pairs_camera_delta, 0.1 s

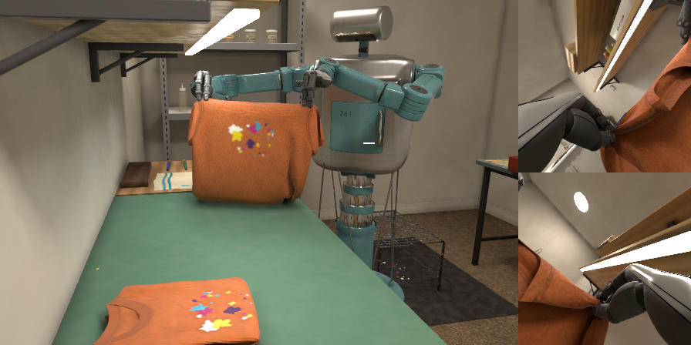R -156 -208 1182, 6 72 -69, 4 -70 -72, 0, tips 17 36 125, 23 52 126, 3 50 125. L 134 -191 1166, -20 90 -38, 25 42 87, 0, tips 15 -37 125, 21 -52 126, 5 -49 125. Base. Camera 414, 0 -97 -24

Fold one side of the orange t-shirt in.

R: position x=+0 y=+0 z=+0 rotation rx=-0.1 ry=-0.1 rz=+0.0 thumb thumb_x=+3 thumb_y=+33 thumb_z=-15 index index_x=-4 index_y=-21 index_z=-10 middle middle_x=+2 middle_y=-9 middle_z=-5 | L: position x=+0 y=+0 z=+0 rotation rx=-0.1 ry=-0.1 rz=-0.1 thumb thumb_x=+4 thumb_y=-31 thumb_z=-15 index index_x=-1 index_y=+21 index_z=-10 middle middle_x=+0 middle_y=+10 middle_z=-6 | base forward=+0 left=+0 turn_left=+0.0
